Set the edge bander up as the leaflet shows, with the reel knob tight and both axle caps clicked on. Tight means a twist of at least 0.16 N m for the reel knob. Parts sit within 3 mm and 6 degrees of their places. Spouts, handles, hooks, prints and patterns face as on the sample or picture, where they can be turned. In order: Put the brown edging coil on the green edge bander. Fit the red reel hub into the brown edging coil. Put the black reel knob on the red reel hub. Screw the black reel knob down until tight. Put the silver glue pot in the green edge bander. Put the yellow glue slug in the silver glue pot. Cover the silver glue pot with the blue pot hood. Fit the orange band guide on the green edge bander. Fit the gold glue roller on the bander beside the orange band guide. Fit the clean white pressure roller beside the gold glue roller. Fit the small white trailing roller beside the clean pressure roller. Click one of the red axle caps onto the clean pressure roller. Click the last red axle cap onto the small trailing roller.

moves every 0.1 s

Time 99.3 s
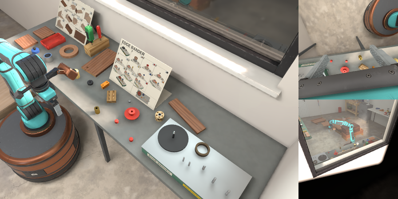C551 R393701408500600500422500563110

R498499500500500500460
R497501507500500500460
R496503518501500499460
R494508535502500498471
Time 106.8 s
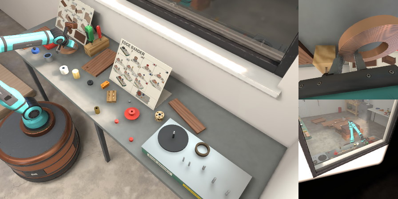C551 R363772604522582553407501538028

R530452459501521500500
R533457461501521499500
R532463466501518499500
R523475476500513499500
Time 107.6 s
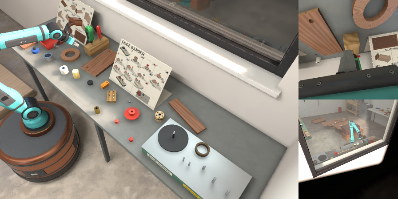C551 R376755588536581546421500562000

R492501505500502500540
R484504512501505500540
R474510521501510499540
R467515526502515499524
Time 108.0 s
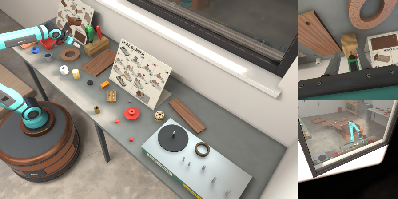C551 R373757591538581544424500565050

R465519528502520498500
R465520527503522498500
R467520526503523497500
R468520525503524497500
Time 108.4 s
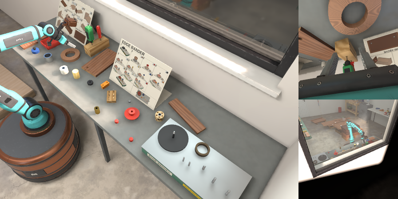C551 R362763600549580536440500580056

R469521524502524496500
R469522524502523496500
R470523524502520496500
R472522522502516497500
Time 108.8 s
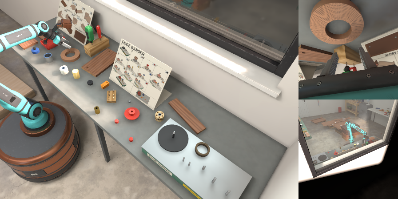C551 R353770608559577524462501592056

R477520518502512498500
R482517514501508499500
R489511509
R494506504500502500500
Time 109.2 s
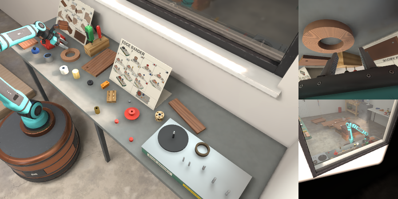C551 R347776613563575519472500596056

hold
hold
hold
R503507501500502500500
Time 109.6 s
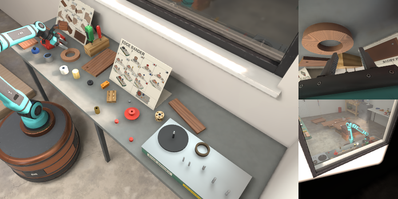C551 R346777614563575518473500596056

R506516502500503500500
R510525503500504500500
R511528503
R509526502500502500500
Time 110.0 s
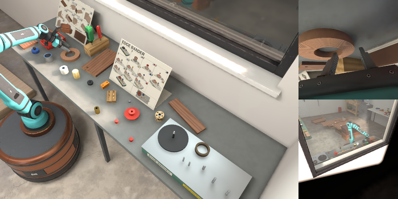C551 R349783615564575516476500597056

R507522501
R504514500
hold
hold
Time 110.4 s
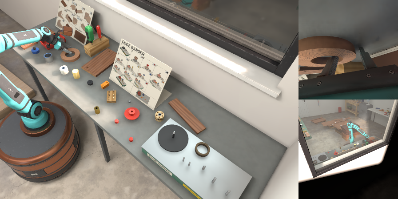C551 R351789615564575515477500597056

R500499499500500500460
R500499499500500500460
R499499500500500500460
R499499500500500500490
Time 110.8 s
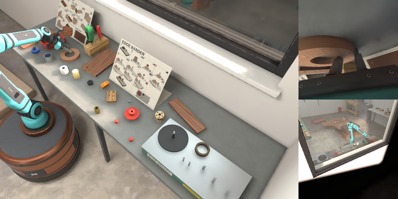C551 R351789615564575515477500597028

R499499500500500500490
R499499499500500500490
hold
R500499499
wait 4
R499492499
R499484499
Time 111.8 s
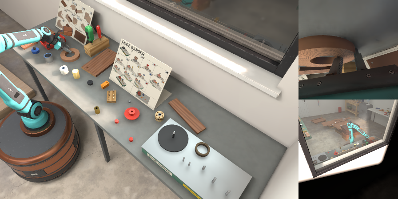C551 R351789615564575515477500597028

R499477499
R500475499
R500480500
hold
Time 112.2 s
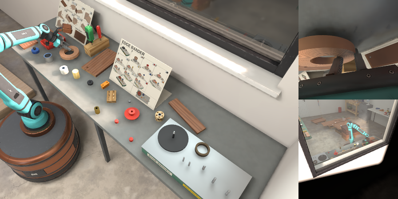C551 R351783615564576516477500597028

hold
R499497499
hold
R499498499499500499500
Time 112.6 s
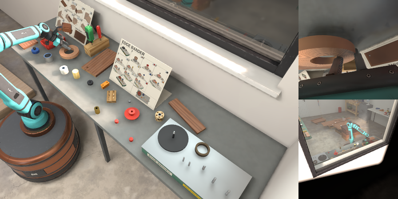C551 R351781615564575516477500597028

hold
hold
R502487496
R506477492500501500500
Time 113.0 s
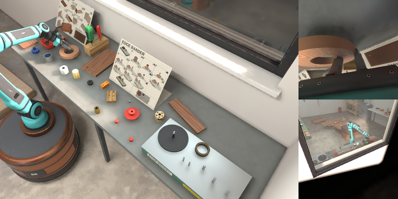C551 R351781615564575515477500597028

R517468479500503500500
R530465466500505500500
R541466456500505500500
R547467451499505499500
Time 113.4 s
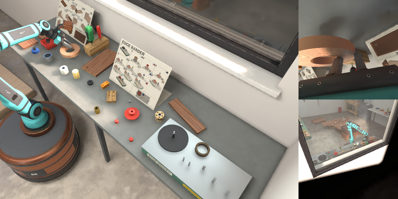C551 R358772607564576513480500598028

R551469450499505499500
R553471450499504499500
R555472451
R556473452499502500500
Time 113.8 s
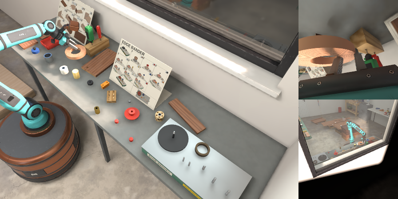C551 R374763592564576511484500599028

R557474453
R558475454
R559476455499502499500
R560476456
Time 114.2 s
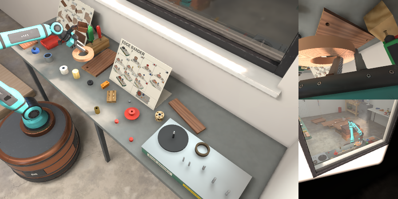C551 R390757580564577510485500599028

R559478459499503499500
R557480462
R551483467499503500500
R542485473
